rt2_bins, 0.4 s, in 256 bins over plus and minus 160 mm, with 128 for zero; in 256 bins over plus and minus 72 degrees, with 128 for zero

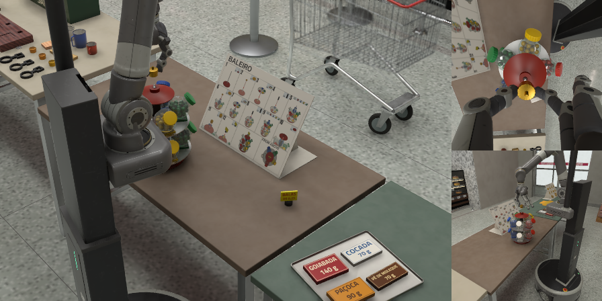R 287 362 380, -3 0 -100, -99 -15 3, 28, tips 0 -28 175, 30 102 174, 0 24 177, -30 95 176. Base. Camera -461 -1587 1493, 38 72 -58, 88 -47 -1

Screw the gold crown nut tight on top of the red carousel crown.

0 128 127 126 128 128 128 233 128 128 128 128 128 128 128 128 128 128 128 128 128 128 128
